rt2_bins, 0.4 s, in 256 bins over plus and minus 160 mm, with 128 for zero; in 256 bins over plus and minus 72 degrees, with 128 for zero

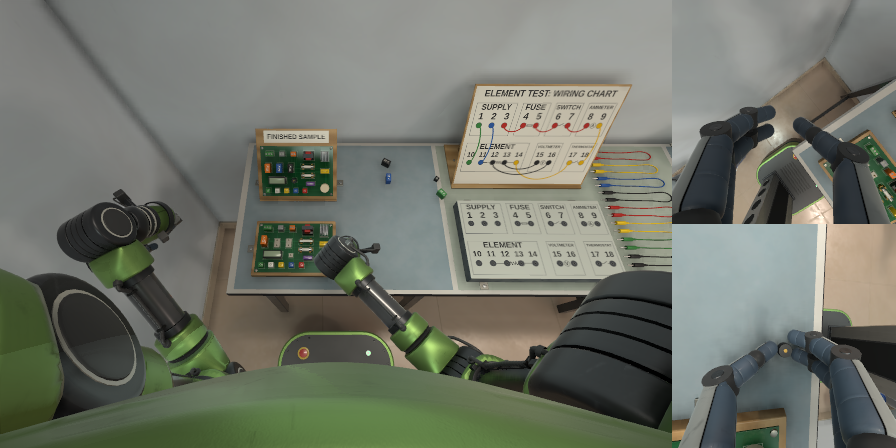R 341 -74 -19, -18 -37 -91, -97 -11 24, 13, tips 0 -16 145, 12 13 147, -12 15 147. L 363 402 201, 13 39 -91, 74 -65 -17, 19, tips 0 19 145, 12 -18 147, -12 -18 147. Base. Head 0 65. Camera 92 1 851, 42 0 -91, 0 -100 0

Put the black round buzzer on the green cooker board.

0 128 129 136 128 128 128 247 128 130 126 128 123 127 128 126 127 128 128 128 128 128 128 216 128 128 128 128 128 128 128 128 128 128 128 128 128 128
